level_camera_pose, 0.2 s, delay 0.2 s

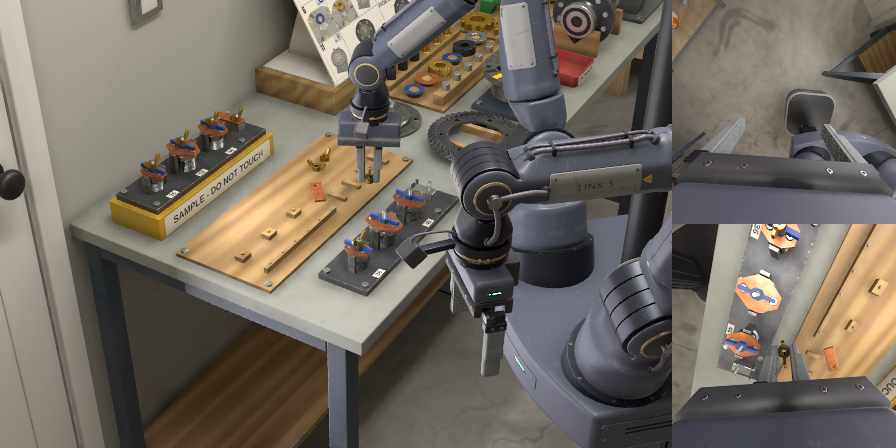R 44 1107 1722, 0 100 0, -100 0 8, 16. L 156 901 1040, 0 100 0, -21 0 98, 110. Base. Camera 1210, -1 58 82, 100 1 0
R511777680500600500400500508016 L539725510500600500479500598110 B500500500

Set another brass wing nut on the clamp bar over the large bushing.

R517777662500600500401500485000
